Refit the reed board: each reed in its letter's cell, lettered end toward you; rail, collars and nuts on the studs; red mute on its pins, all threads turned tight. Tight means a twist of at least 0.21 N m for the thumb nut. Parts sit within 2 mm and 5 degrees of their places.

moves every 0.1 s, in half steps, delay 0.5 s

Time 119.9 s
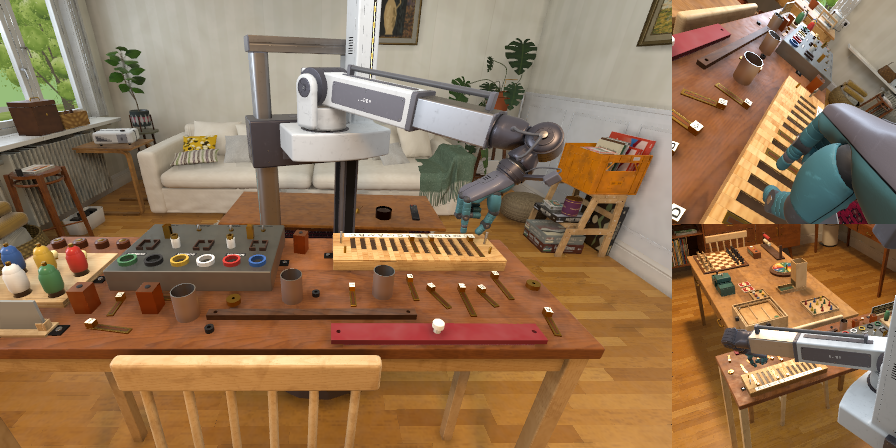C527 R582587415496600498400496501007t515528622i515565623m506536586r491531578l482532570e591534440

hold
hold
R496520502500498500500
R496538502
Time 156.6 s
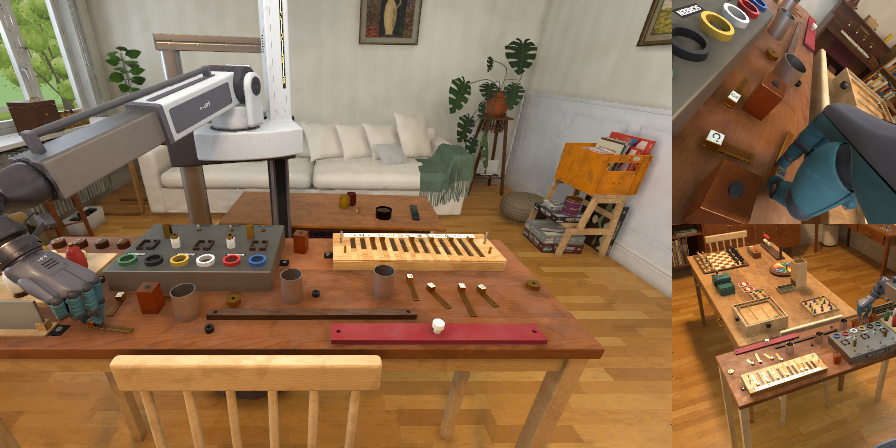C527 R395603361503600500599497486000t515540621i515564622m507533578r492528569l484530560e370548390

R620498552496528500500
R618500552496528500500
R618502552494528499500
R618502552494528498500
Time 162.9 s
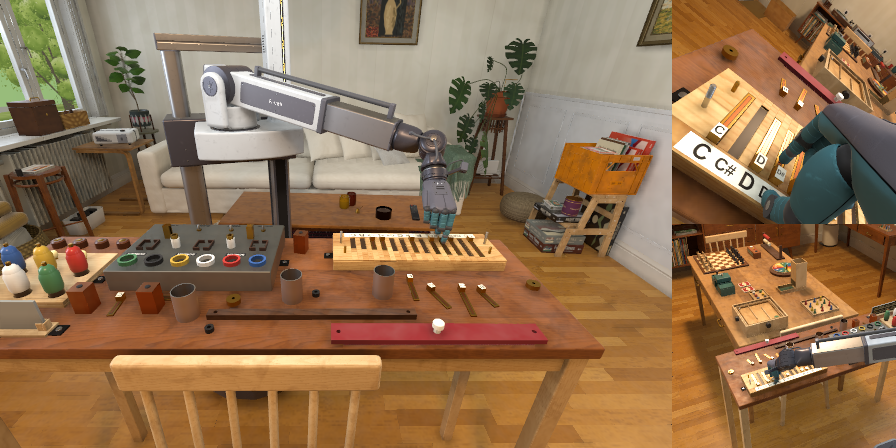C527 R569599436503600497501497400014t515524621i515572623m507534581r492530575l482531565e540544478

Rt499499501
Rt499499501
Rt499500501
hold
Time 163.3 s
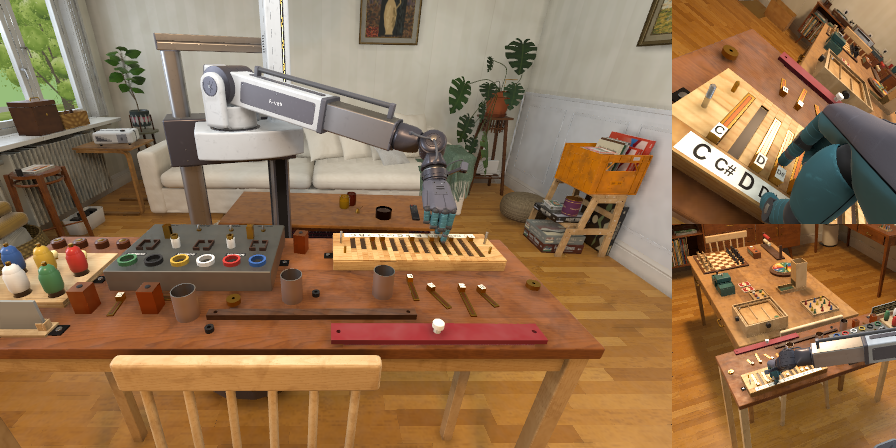C527 R569599436503600497501497400015t515522621i515569623m506535585r492531578l482532570e540544478

Rt499501501
Rt499501500
hold
R498502500t499502500
R498482500
R499460494
R497448468t501501499
R496452433498502502500
R496470405500504502500
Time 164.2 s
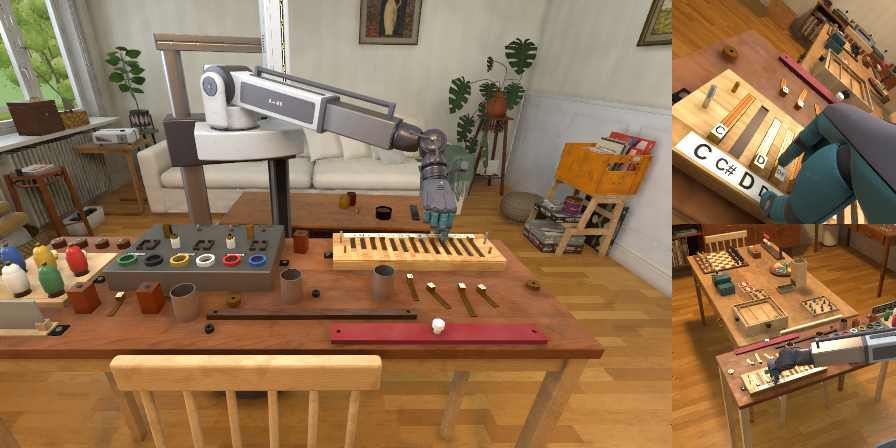C527 R569599436503600497501497400014t515524623i515569623m506536587r492532578l482532570e540544478

R497490391
R495498387498504500500
R493502389498504502500
R495516397
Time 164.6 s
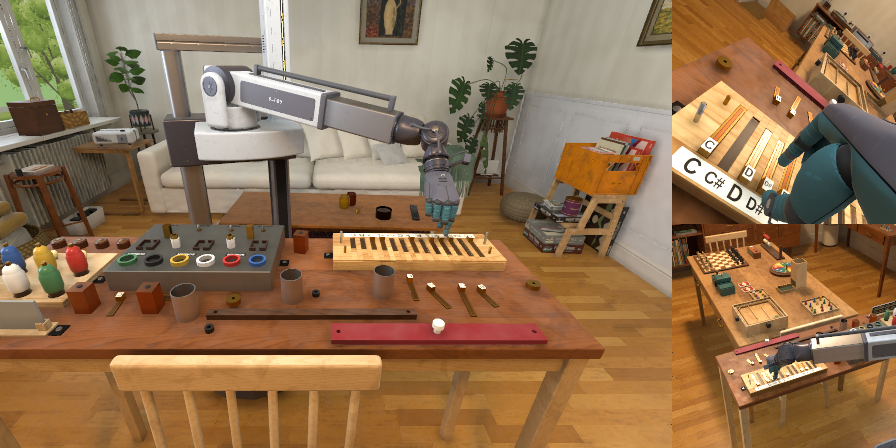C527 R569592433502600497501497400012t514526623i515569623m506536587r492532578l482532570e539538476

R495530413500502502500
R496540448
R498540482
R496526498
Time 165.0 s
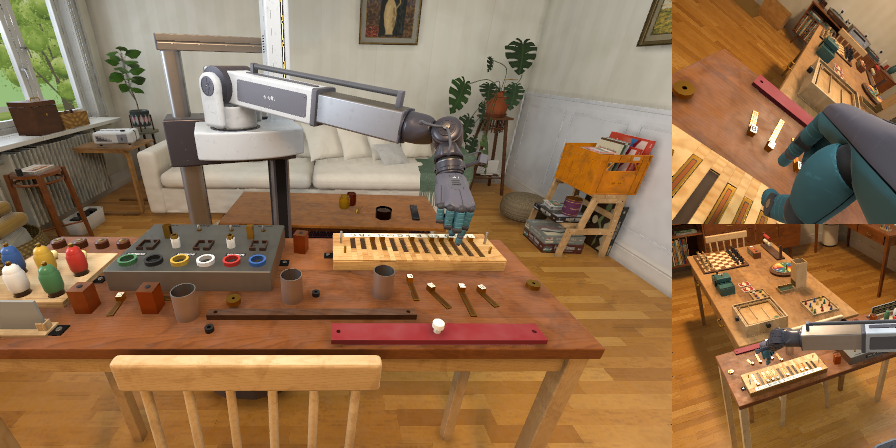C527 R569588410501600497498497400012t515526622i515569623m506536587r492532578l482532570e542535456

R498510502
hold
hold
R500518504
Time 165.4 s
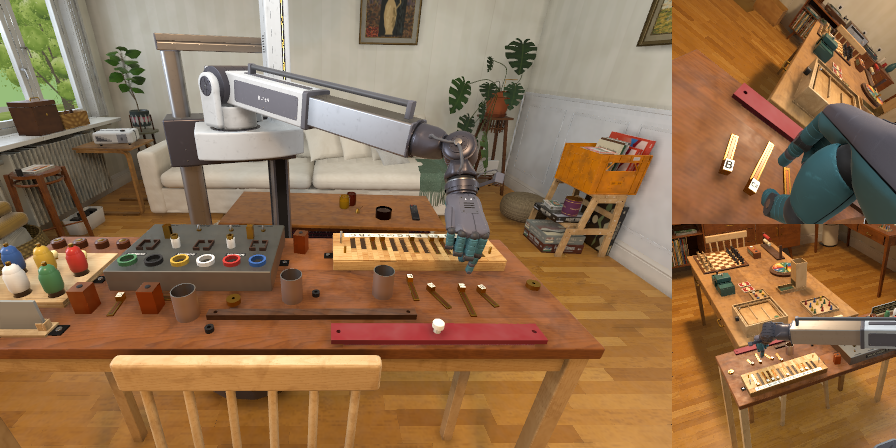C527 R569593392499600498497498400012t515526622i515569623m506536587r492532578l482532570e544539439

R500534504
R500538502
R498534502
R498520502
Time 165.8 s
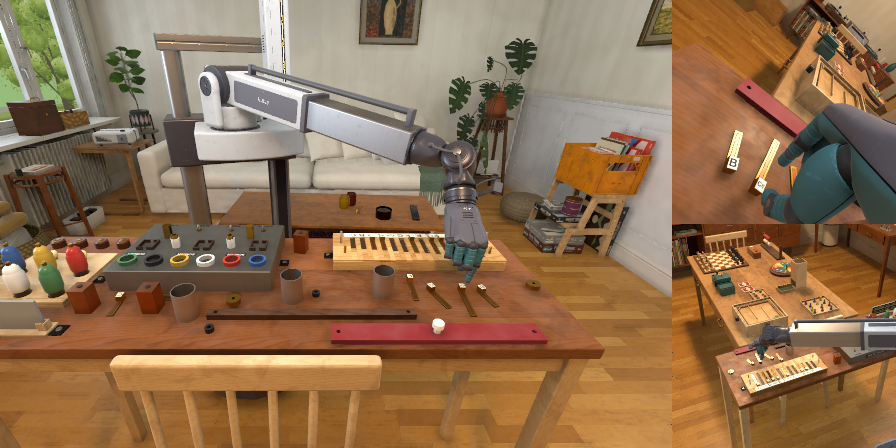C527 R569597392499600497497497400012t515526622i515569623m506536587r492532578l482532570e544542439

hold
hold
R498500502t500503500i500496500
Rt500505500i501494499
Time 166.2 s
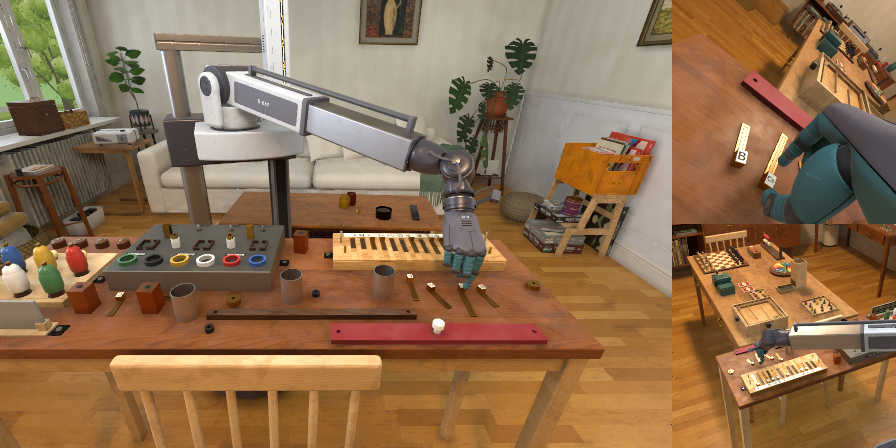C527 R569602392499600497497497400012t515526622i515569623m506536587r492532578l482532570e544547439

hold
Rt500504500
Rt500504500i500501500
Rt500504500i499503501
Rt499504500
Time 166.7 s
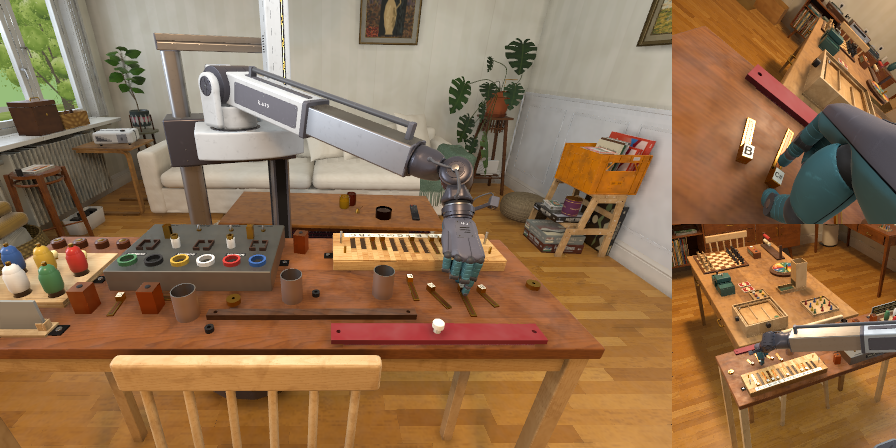C527 R569605392500600497497497400011t515526622i515569623m506536587r492532578l482532570e544549439

Rt500504500i500501500
Rt500504500i501497500
Rt500504500i500497500
Rt500504500i500499500
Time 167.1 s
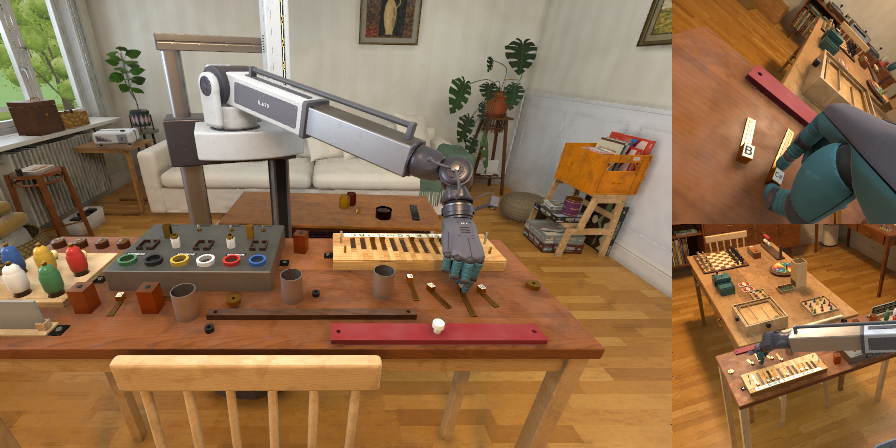C527 R569605392499600497497497400003t515532622i516563622m506536587r492532578l482532570e544549439

Rt500503499m500500499
Rt501508497i501493499m500499497r500499497l501500498
Rt502513494i502487497m500498496r500499496l501499496
Ri502487497m500498496l502499496
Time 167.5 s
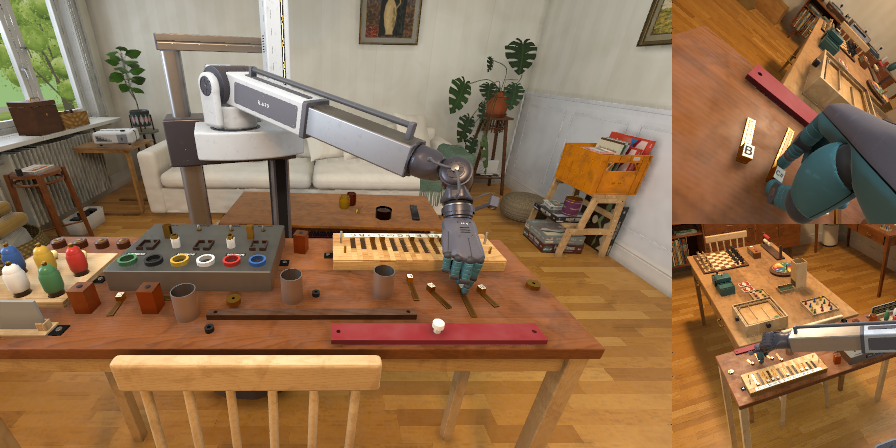C527 R569605392499600497497497400000t515536622i516565623m506536587r492532578l482532570e544549439

Rt501515494i502485496m500498496r500499496l502499496
Rm501498496r500499496l502500496
Rm501498496r500499496l501499496
Rm500499496r500499496l501499496
R498486502m500499496r500499496l500499496
R498464502
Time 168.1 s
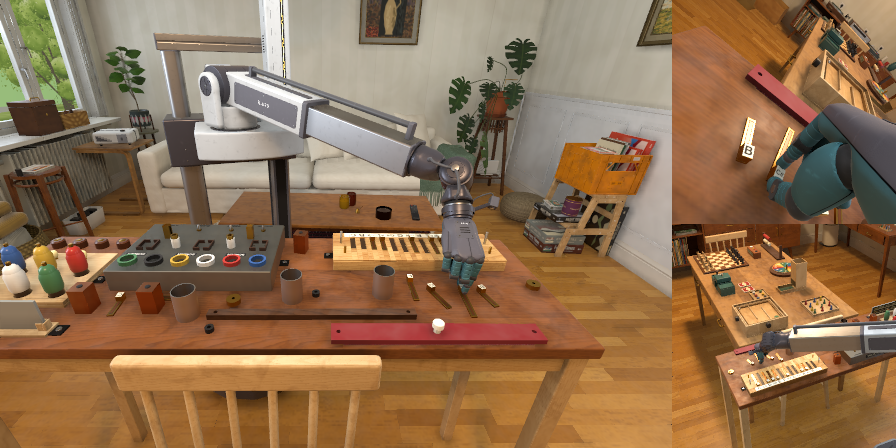C527 R569605392499600497497497400000t516539621i516564622m506535584r492531575l483531566e544550439

R503440514498500500500m500499496r500499496l500500498
R511420537498500504500m500499496r500499496l500501498
R521428566497498508500
R528456595495496512500m500499496r500500496l500501499
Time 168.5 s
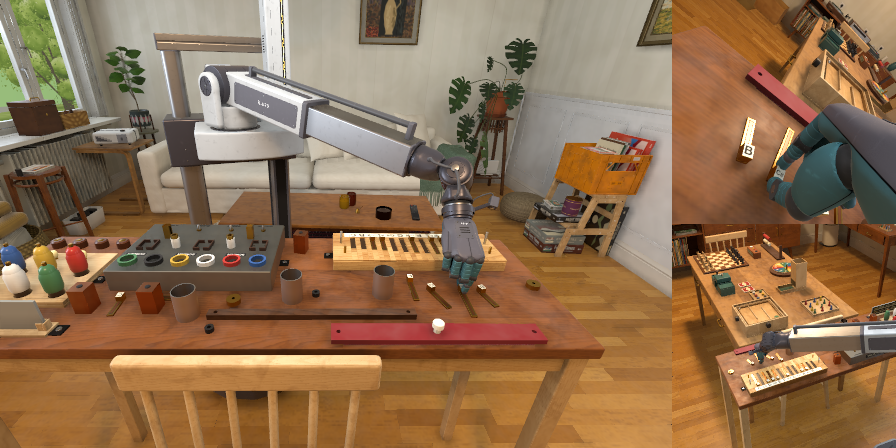C527 R569605392499600497497497400000t515538622i516563622m507533580r492529571l484530561e544550439

R533484611495496514500m500499496
R536496615495496514500
R535502613495496514500m500500497r500501498
R533506609495498512500
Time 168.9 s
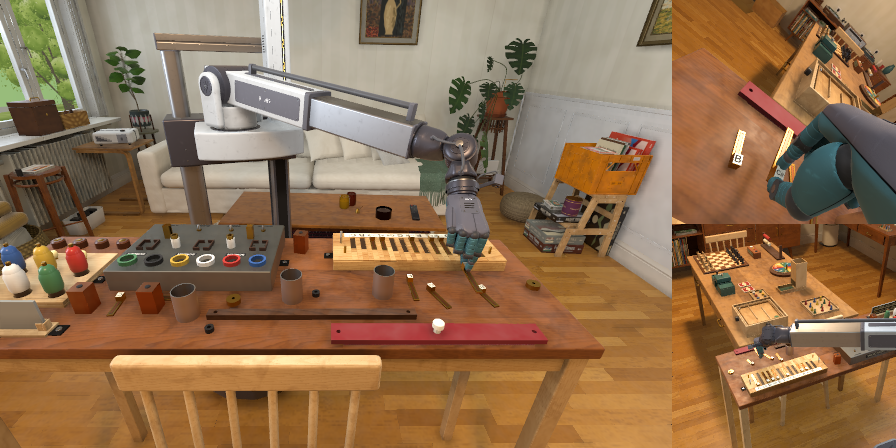C527 R571591397498600496497496400000t515539622i516563622m507533576r492528567l483530558e545540443

R525516586497498510500
R514530549
R504532518
R499518506
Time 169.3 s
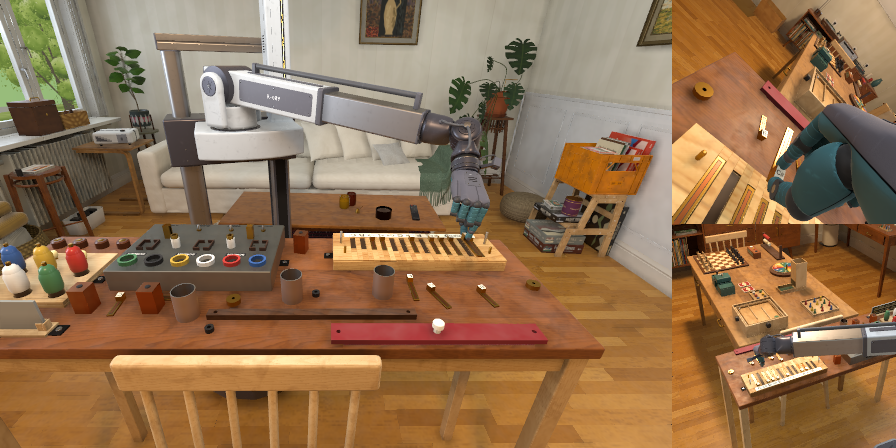C527 R577588420488599491500491400000t515539622i516563622m507532572r492528565l483531557e554536464

hold
hold
hold
R498512502502502500500
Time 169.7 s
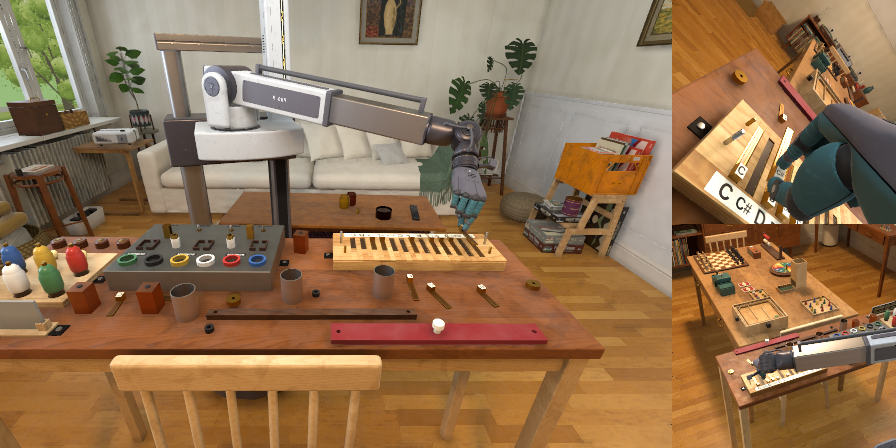C527 R582592435483598489502489401000t515539622i516563622m507532571r492529564l483531557e560540480

R500526502502504498500
R500526502502504498500
R498516504
R499508506
R503504508500500496500
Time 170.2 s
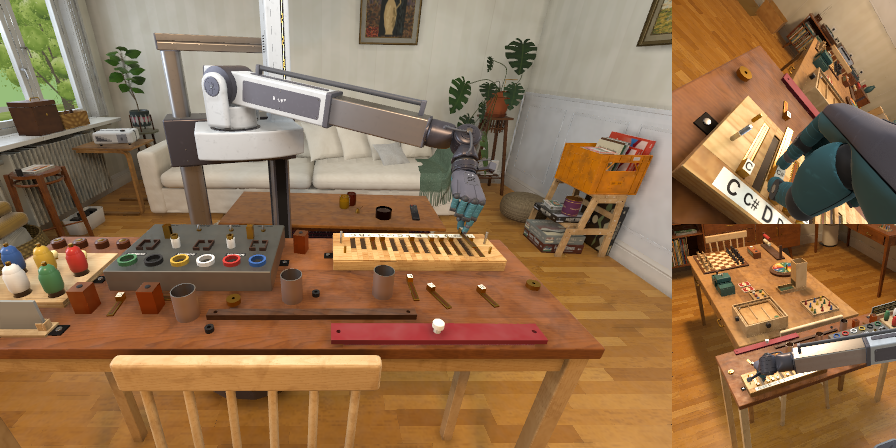C527 R582593435483598489502489401000t515539622i516563622m507532571r492529564l483531557e561542480

R500504504506500482500
R492502499511500469500
R488502499508500475500
R490502497503500488500t502510496i502488497m500500499
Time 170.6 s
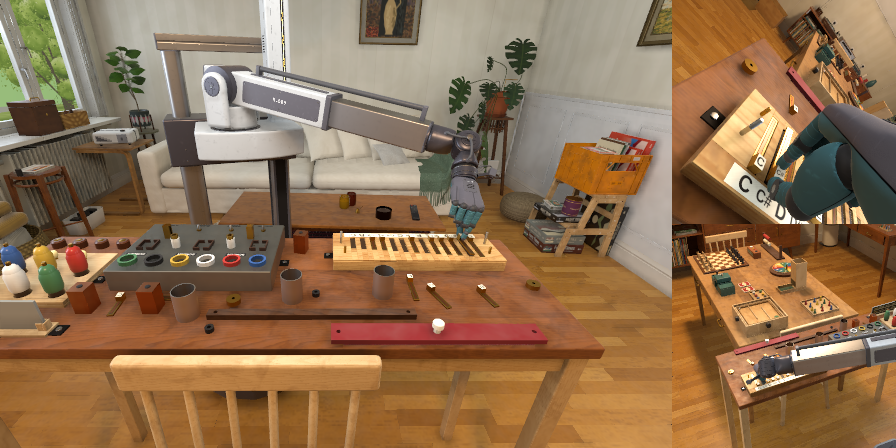C527 R582598436483598491500491400000t515539622i516563622m507532571r492529564l483531557e562545480

R494500498500500496500t501504499i501496499
Rt499500500i500501500m500500501r500499500
Rt499500500m500500501r500499500
R498502502t499500499i499501500r500500499
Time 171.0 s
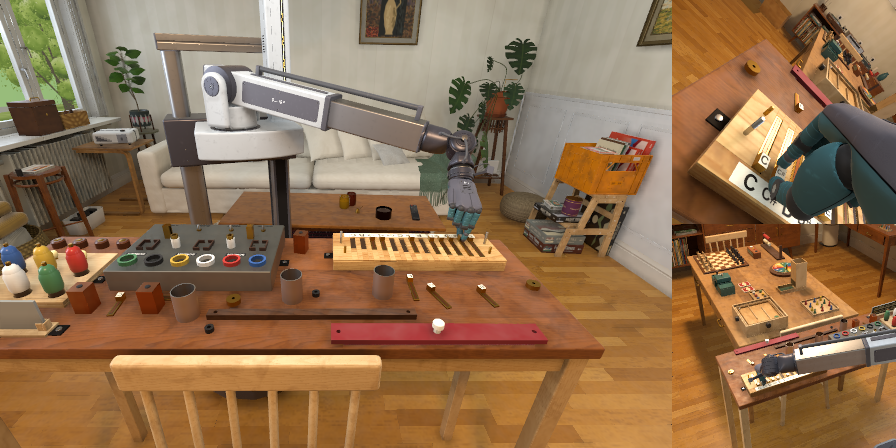C527 R583599436495600495499495400000t514540621i515564622m507532571r492529564l483531557e556545479

Rt500499499i500501500r500501500
Rt500497499i500503500
Rt500492500i500506500m500501503r500500503l500500503
Rt500487501i500506501m500502506r499499505l499500505
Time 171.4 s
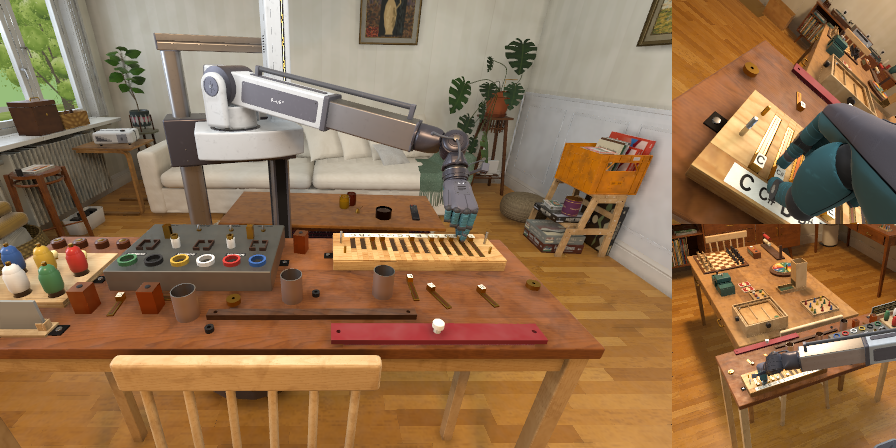C527 R582599436501600497499497400000t515538622i516565622m507532571r492529565l483531557e553544478

Rt500486501m500501506r499501510l499500509
Rt500487501m500500508r499502508l500500505
Rt500490501i499499500m500501507l500501508
Ri499498500m500501506r500502504l500501506
Rt501495501i500497500
Rt501497501m499501503
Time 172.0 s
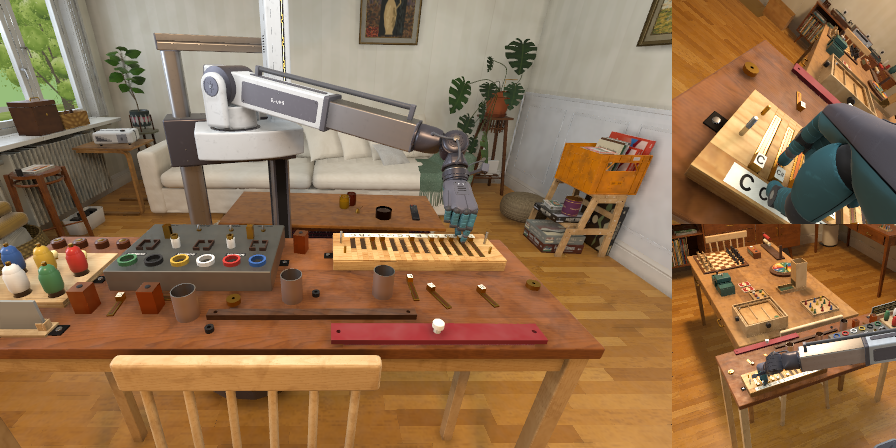C527 R582599436500600497499497400005t515532621i515571623m507533574r492529567l483531559e553544478

R498498502
R498478502t501499501i500499500m500502503
R499456494t500502501
R495448463500494500500t500505500m500501501
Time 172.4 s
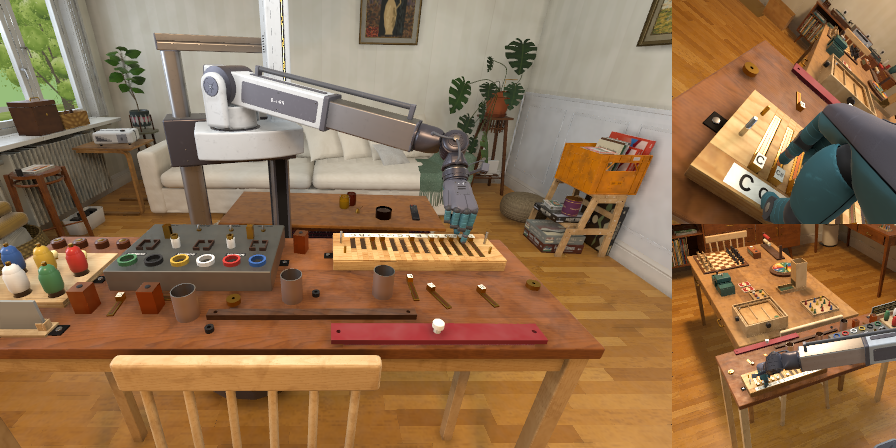C527 R582599436500600497499497400015t515523621i515572623m507534583r492531576l482531568e553544478

R492454429500486500500
R490472405500480500500
R489490391500478500500
R490498385498478500500
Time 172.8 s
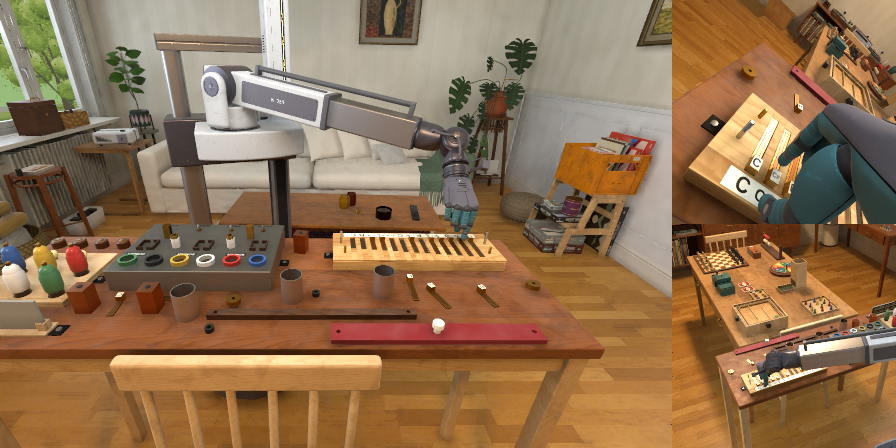C527 R582596436500600497499497400017t516520622i515569623m506536586r492532578l482532570e553543478

R488502385498478500500
R489516397498480498500t500501500
R489532413498484498500
R492542447498490500500
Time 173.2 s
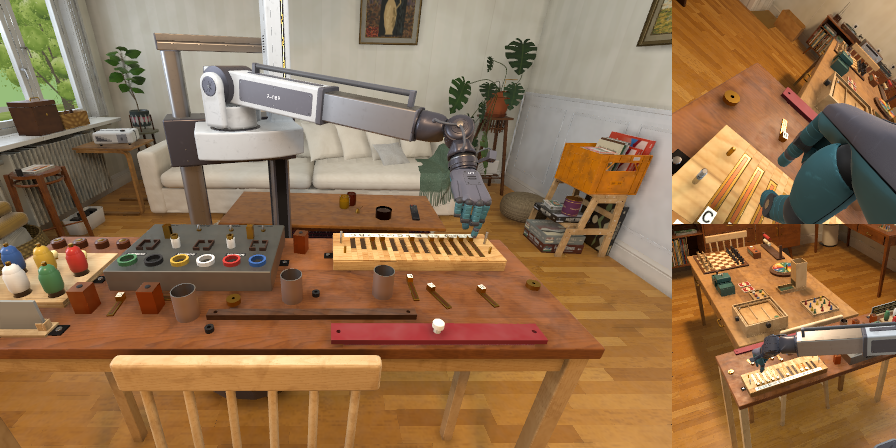C527 R581588419500600497510497401013t516525622i515569623m506536587r492532578l482532570e550535466

R496542480t499501500
R498528498
R498510502500500498500
R498500502
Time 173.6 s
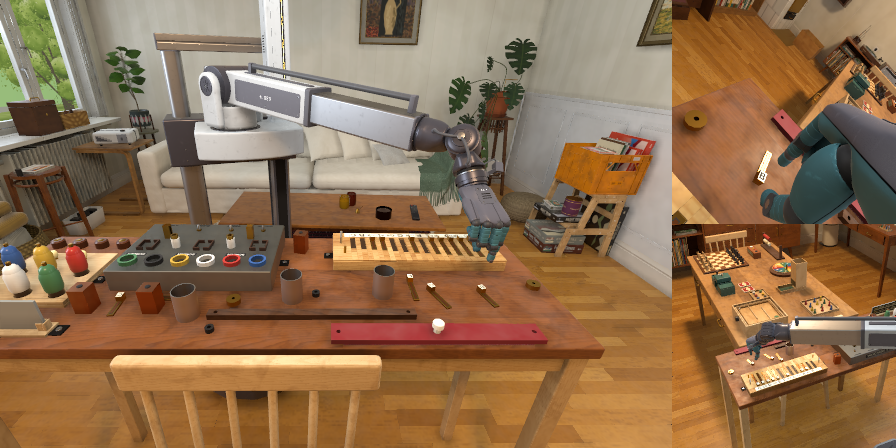C527 R579590396501600497525497403012t516525622i515569623m506536587r492532578l482532570e546535443

hold
hold
hold
R500500502
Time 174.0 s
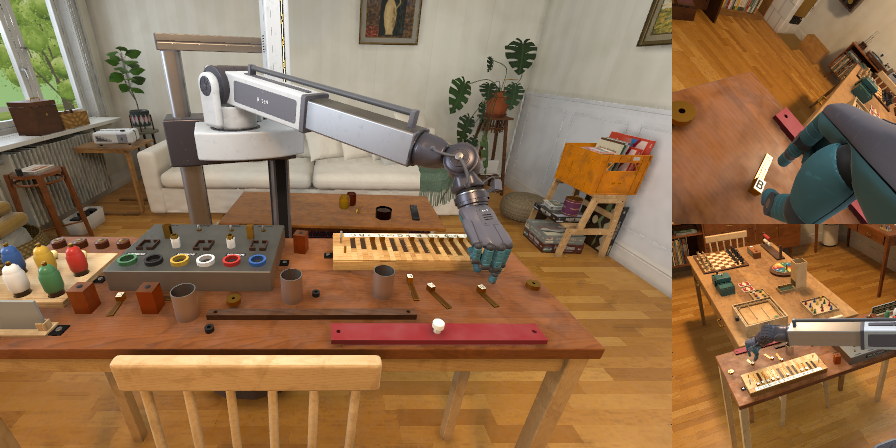C527 R579597390501600496528496404011t515526622i515569623m506536587r492532578l482532570e545542436

hold
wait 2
R500516504
R499534506500502500500
R500540504
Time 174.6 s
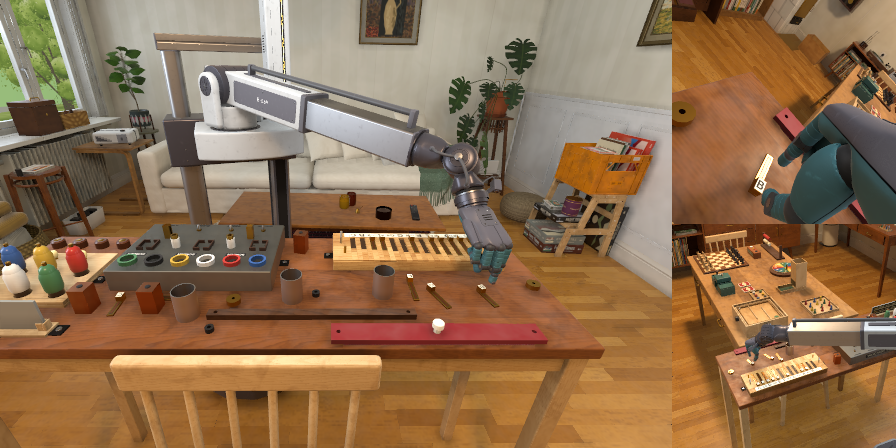C527 R579597390501600497528496404011t515526622i515569623m506536587r492532578l482532570e545542436

R500536502
R498520502
hold
hold
Rt500503500i500496500
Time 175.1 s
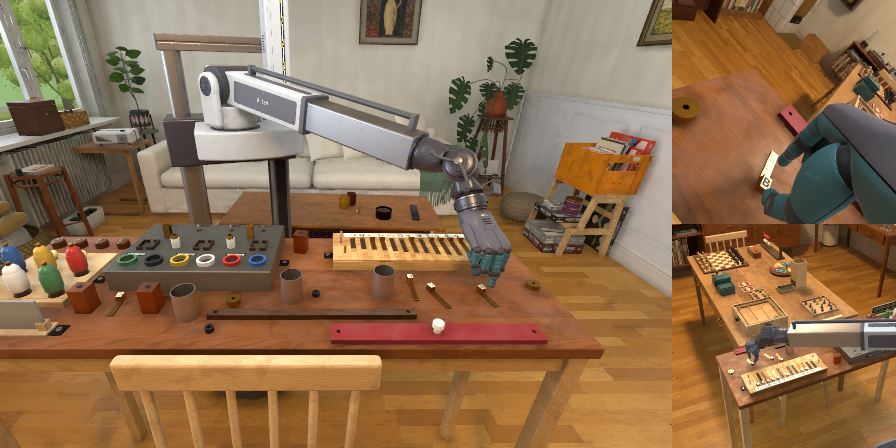C527 R579600391501600497527497404011t515526622i515569623m506536587r492532578l482532570e545545436

Rt500506500i500493499
hold
Rt500505500
Rt500505500i500499500
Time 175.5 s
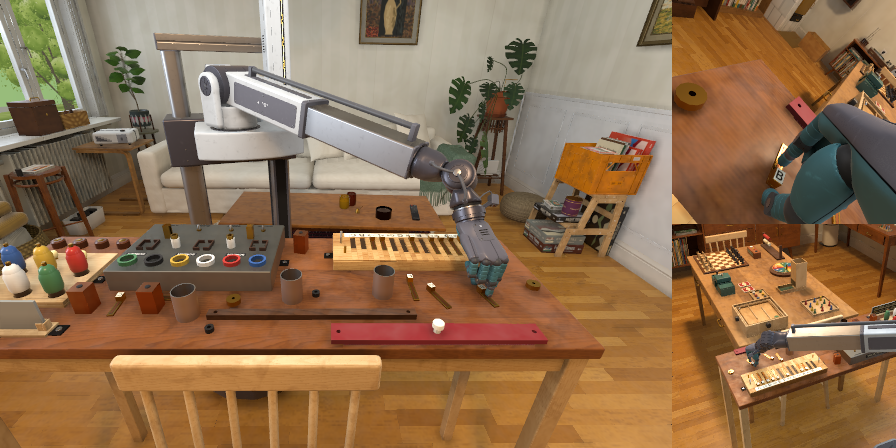C527 R579605391501600497527497404011t515526622i515569623m506536587r492532578l482532570e545550437

Rt500505500
Rt500505500
Rt500501499
Rt501505498i501494499m500500499r500499499
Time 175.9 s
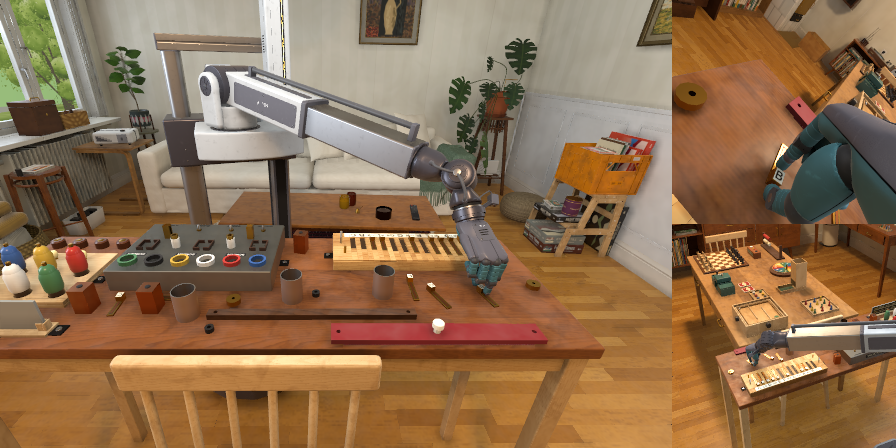C527 R579605391501600497527497404003t515531622i516563622m506536587r492532578l482532570e545550436

Rt501511495i502488497m500498496r500499496l501500497
Rt502515494i503484496l502499496
Ri502486496m500498496r500499496
Ri502485496m501498496r500499496l502499496
Rm501498496r500499496l501499496
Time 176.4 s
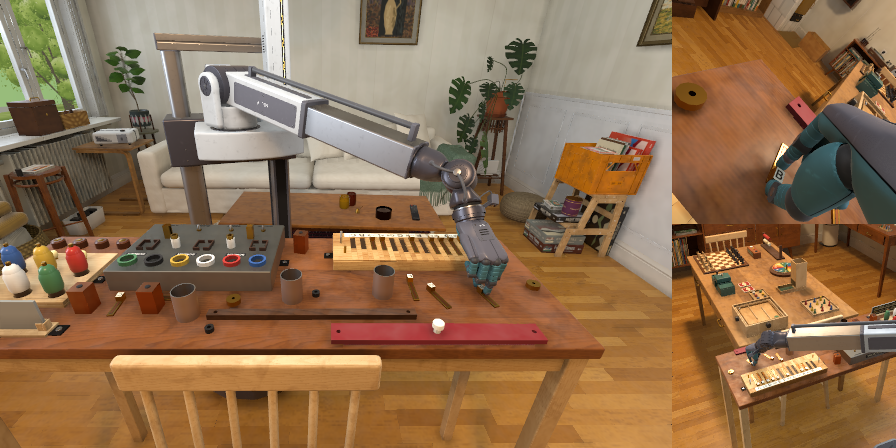C527 R579605391501600497527497404000t515535623i516563622m506536587r492532578l482532570e545550437

Ri502486496m500499496r500499496
R498496502t502515494m500499496r500499496l501499496
R498474502t502516494m500499496r500499496l501500497
R494450503m500499496r500499496
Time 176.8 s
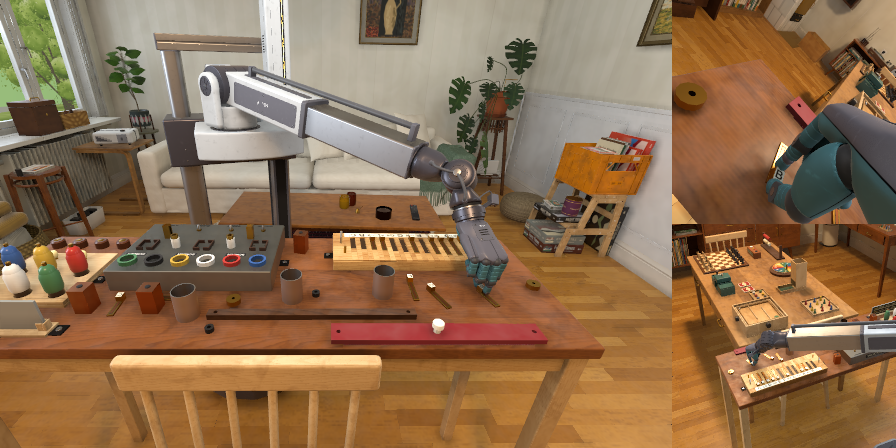C527 R579605391501600497527497404000t515536622i517561622m506534583r492531575l483531566e545550436

R479426516498504502500t502515494m500499496r500499496l500501498
R455420534498506504500
R431442554496510506500m500500497r500500496l500501499
R410472569496512506500
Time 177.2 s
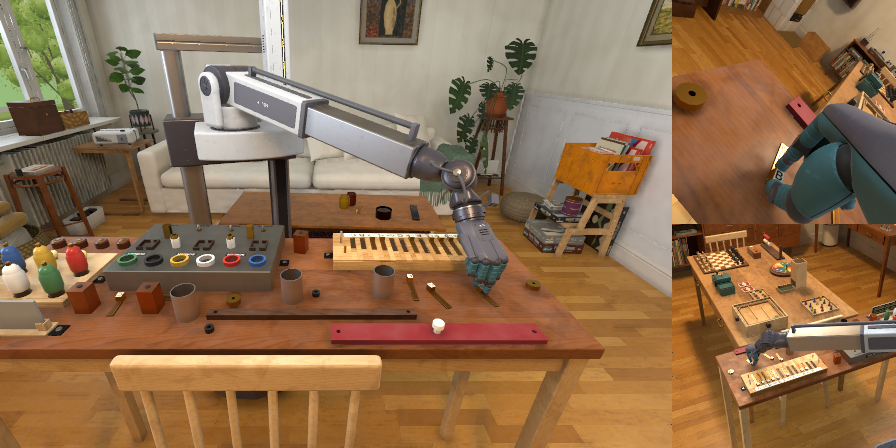C527 R579605391501600497527497404000t515536622i516561622m507533578r492529571l484530562e545549437

R403492574495512508500
R399500576495512510500m500501498r499500497l500500499
R401502576495514510500
R399502578495514508500
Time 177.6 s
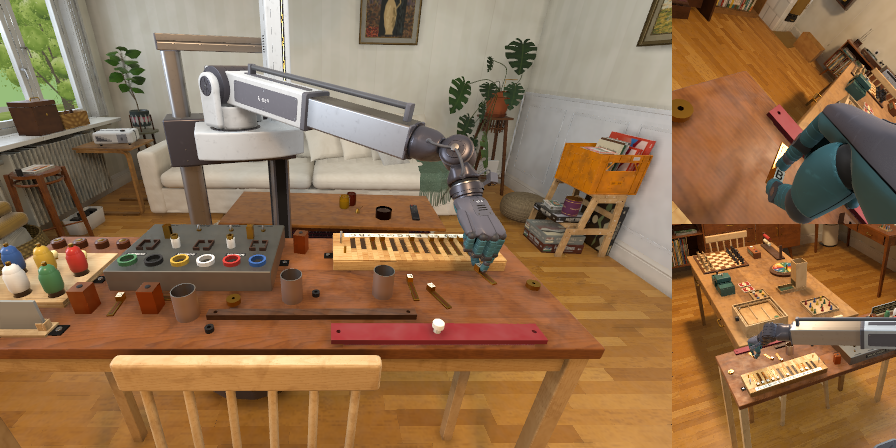C527 R575591394500600496525496403000t515536622i516561622m507532574r492528567l484530558e542537441

R401502578495512510500
R401502576497512510500
R406504572497514510500
R412510567497512508500
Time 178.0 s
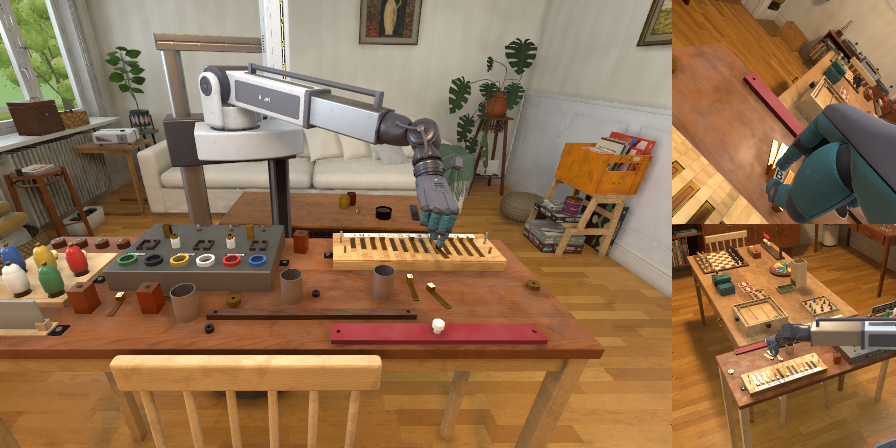C527 R555588409495600492517493402000t515536622i516561622m507532572r492528565l483531557e526535457

R442524547498508506500
R470536526
R489528509
hold
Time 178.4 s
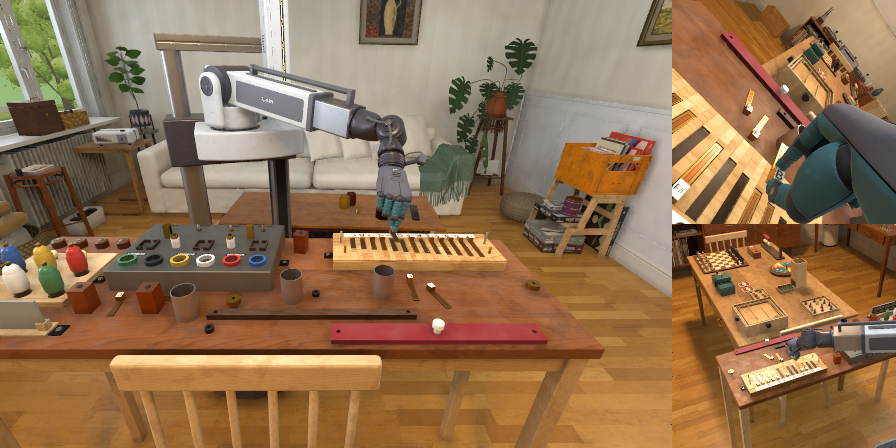C527 R533588425488599489508490401000t515536622i516561622m507533570r492528564l483531556e510536474

hold
hold
R498516498504500504500
R498528496505500506500
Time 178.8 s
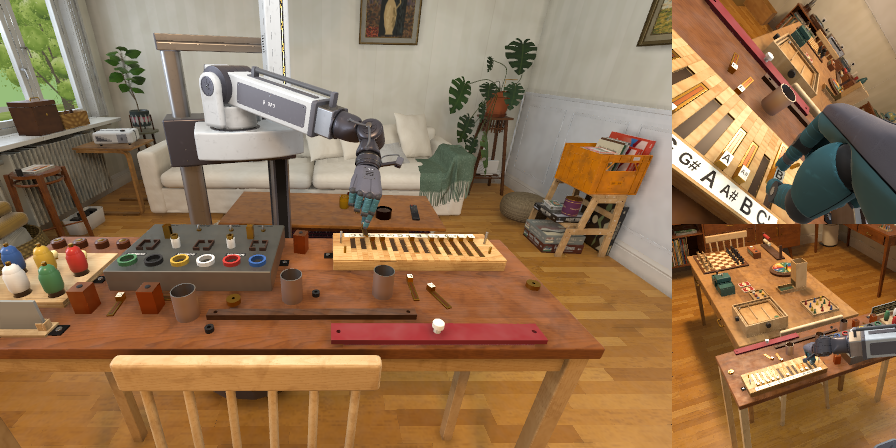C527 R520592434484598488502488401000t515536622i516561622m507533570r492528564l483531556e501540484

R498526498504500504500
R498518502502500502500
R502510504
R503504506500500498500
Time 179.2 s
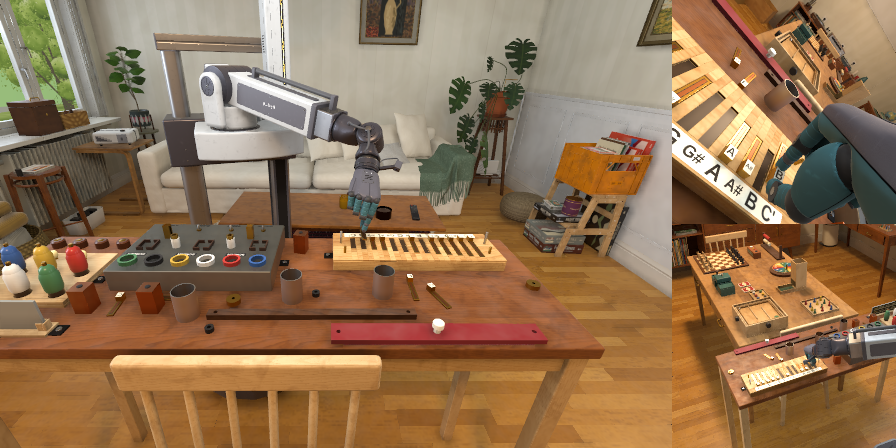C527 R520593434483598488502489401000t515536622i516561622m507533570r492528564l483531556e501541484

R500504504506500482500
R492504501511500469500
R488502499508500473500t503513496i503485496r500501499
R490502497503500486500t502510497i502488497
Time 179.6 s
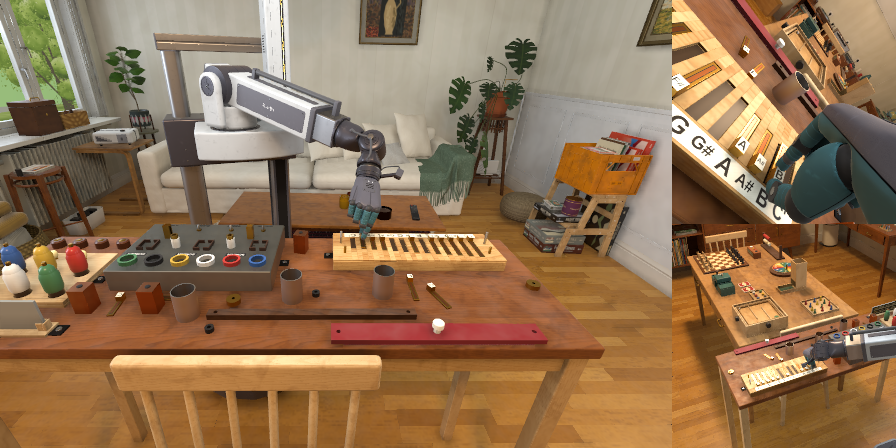C527 R520598434480598491502491400000t515536622i516561622m507533570r492528564l483531556e502544482

Rt500503499i501496499r500500499
Rt499500500i499501500r500499500
hold
Rt499499499i499501500
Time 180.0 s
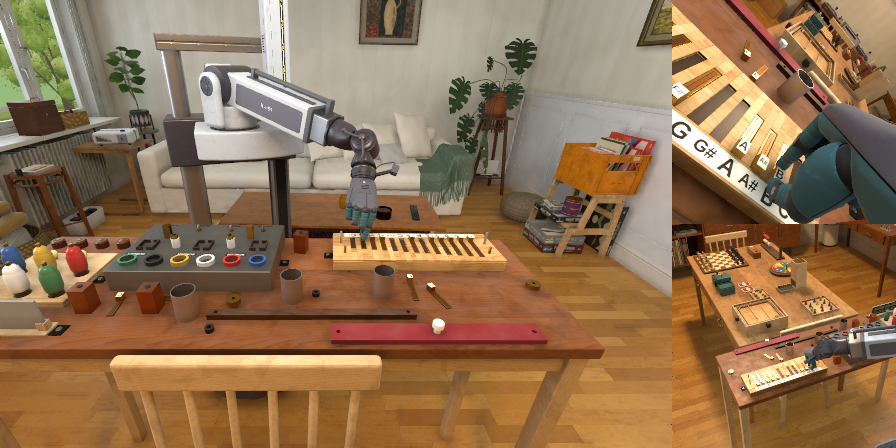C527 R520599434494600496502496400000t515537621i516562622m507533570r492528564l483531556e498543481

hold
Rt499497499i500503500
Rt499490500i500507500m500500504r500500503l500500503
Rt499489501m500501505r500501505l500500508
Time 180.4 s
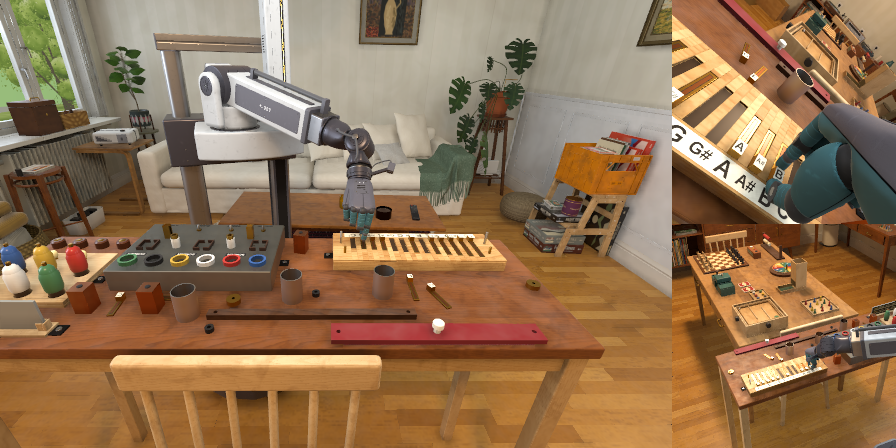C527 R519599434497600497502497400000t516536622i516563622m507533570r492528564l483531556e495543481

Rt499489501i499504501m500502511r499503510l500500506
Rt500491501i499500500m500501506l500501509
Rt500493501m500501504r499502506
Ri500499500m499501506r500501504l500502507
hold
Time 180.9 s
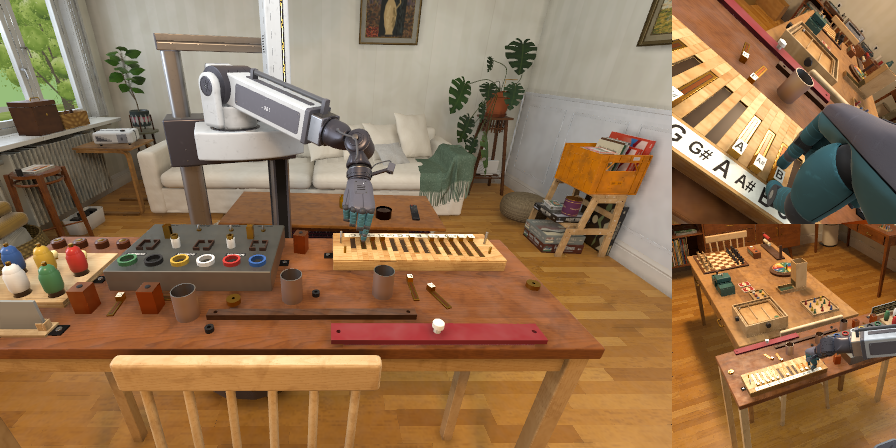C527 R519599434497600497501497400001t515533621i516566622m507533571r492528565l483531557e495543481

Rt500497501r500500501
R498498502m500501503
R498478502t501498502m500501502
R494454499500500500500t501502501l500500501
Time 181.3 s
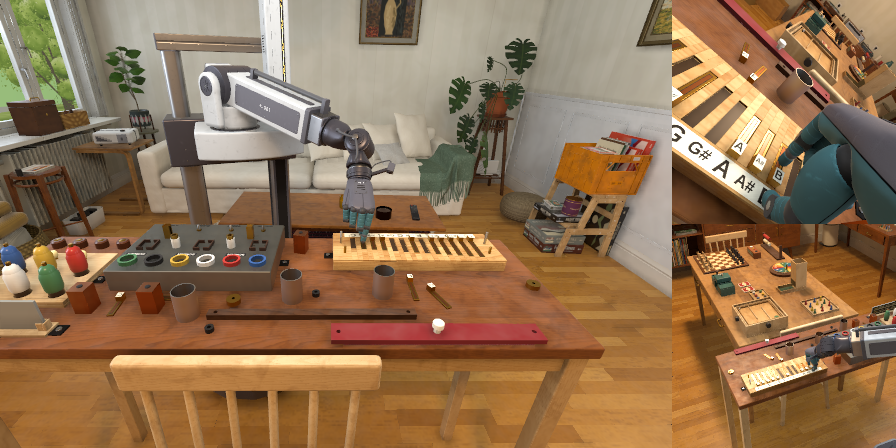C527 R519599434497600497501497400012t515524621i515569623m507534580r491531575l482531566e495543481

R481428486506498502500t500504500
R463416469512496503500t500502499i500502500
R433438456516492505500t500497499i500506500
R406468448519490508500t500492499i500509500
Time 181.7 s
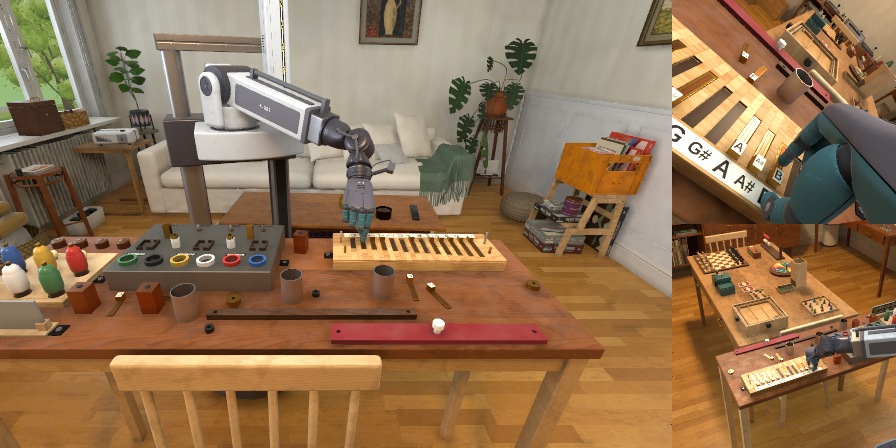C527 R519599434497600497501497400015t514522622i515569623m506535585r491531578l482532570e495543481

R394490447521488508500t500489500i500511500
R390498449521488508500t500488500i500512500
R385502454521488508500t500488500i500512499
R383500460519488508500t500489500i500511499
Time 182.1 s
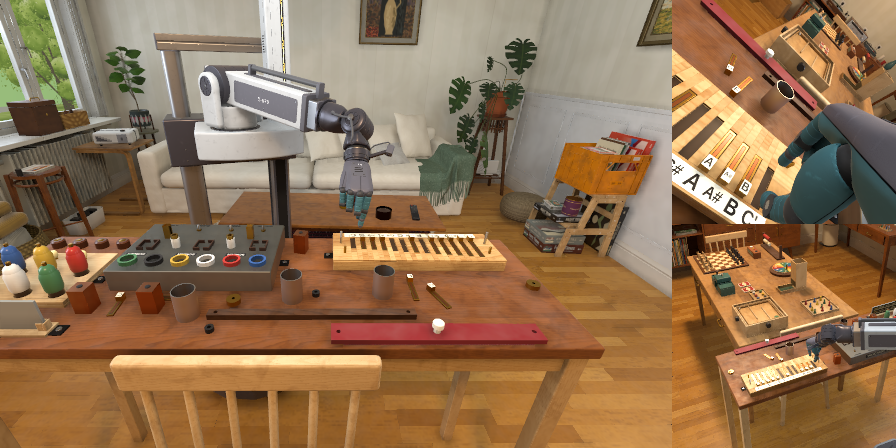C527 R515585431496600501503501400013t515524623i515569623m506536587r491531578l482532570e491530477

R382500468517490507500t500489500i500511498
R382502472515490507500t500489500i500510498
R382502474513488507500t500491500i500508498
R382502476513488507500
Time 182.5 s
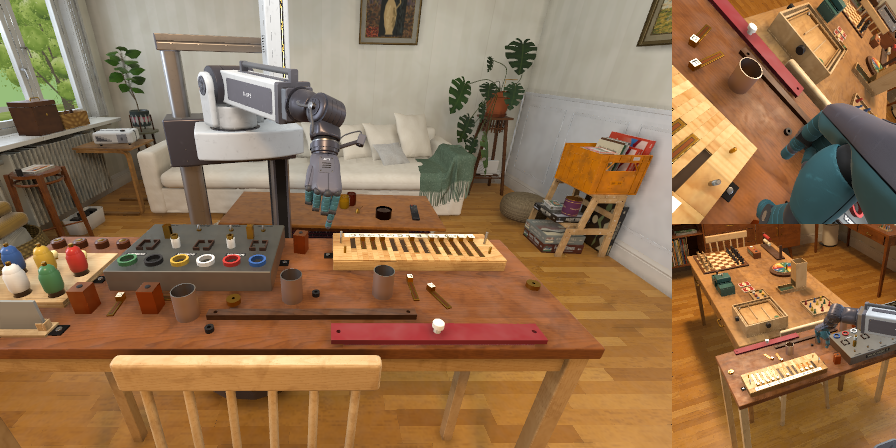C527 R494581420490598516511517402030t515514622i515581623m506536587r491531578l482532570e475524462

R382502476515488509500
R382502474515488509500
R382502472515488511500
R382502470515488511500
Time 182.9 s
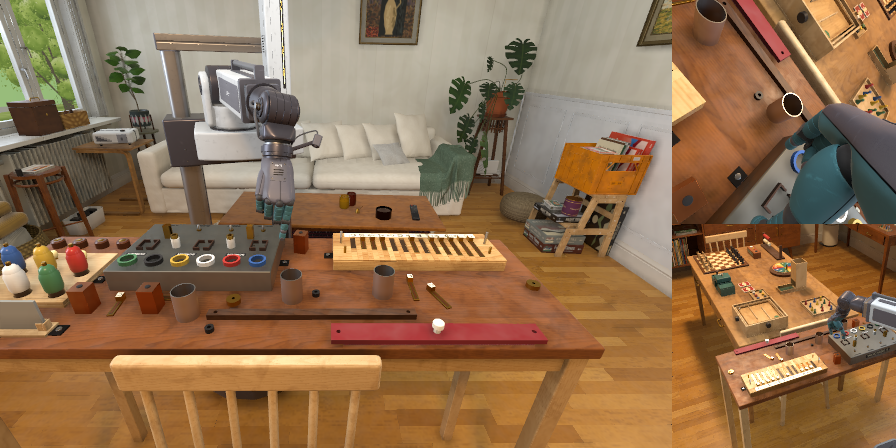C527 R469581412483595528518531407050t515500622i515595621m506536587r491531578l482532570e456522450

R384502466515488511500
R387502464515488513500
R385502464517488515500
R385504464517488513500
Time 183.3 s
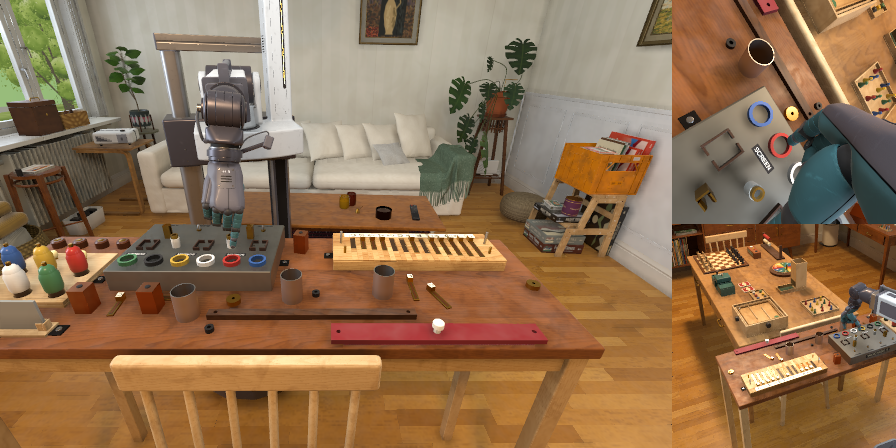C527 R444581406476590536524542412058t515495622i515599620m506536587r491531578l482532570e437522440

R393508465515490513500
R404514468513490513500
R436528478509492509500
R469538489503496506500
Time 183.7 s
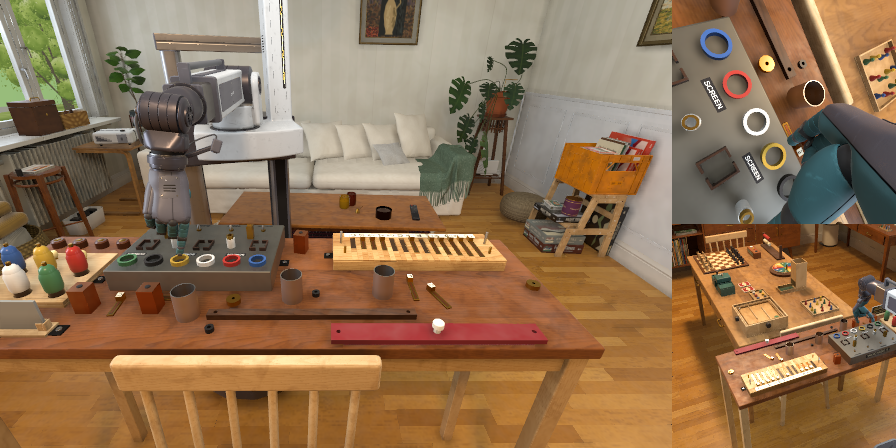C527 R419581399466583544528553420058t515495622i515599620m506536587r491531578l482532570e421522427

R492526499
R500510502
hold
hold
